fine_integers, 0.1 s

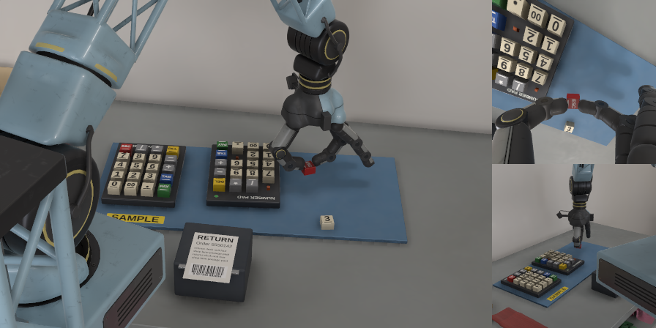R 722 -128 71, 1 -1 -100, 69 -72 2, 15, tips 0 -22 158, 30 116 164, 0 17 160, -30 113 166. Camera -520 -524 998, 75 32 -58, 41 -91 3
72203,-12763,7132,29008,11698,138,1539,0,-2202,15783,3034,11564,16443,0,1666,15977,-3034,11276,16605

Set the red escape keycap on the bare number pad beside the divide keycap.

70853,-11208,7115,30985,4609,-8,69,0,-1602,15483,3034,10964,16843,0,850,15651,-3034,10676,17005
